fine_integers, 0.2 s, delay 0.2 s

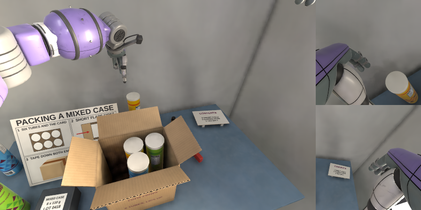R 490 -112 668, 0 0 -100, 100 0 0, 96, tips 15 -12 123, 21 106 124, 4 106 125, -13 107 122. L 640 372 384, -6 -3 -100, -82 -57 7, 88, tips 15 5 125, 24 -98 126, 7 -98 125, -10 -40 66. Base. Head 20 38. Camera 136 30 679, 74 27 -62, 34 -94 0
48950,-11156,66849,22179,22195,5,9600,1493,-1203,12307,2112,10565,12424,394,10633,12532,-1255,10668,12163,64006,37205,38381,27336,-14304,-623,8768,1531,452,12463,2422,-9829,12555,662,-9803,12537,-996,-4024,6580,0,0,0,3479,6637

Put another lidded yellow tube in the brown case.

48958,-11169,66842,22183,22205,4,9600,1492,-1200,12307,2112,10562,12425,393,10631,12533,-1256,10666,12164,68549,36503,33267,25871,-16871,-488,8744,1538,392,12465,2418,-9767,12557,660,-9763,12536,-998,-4023,6589,-3,9,0,3464,6621
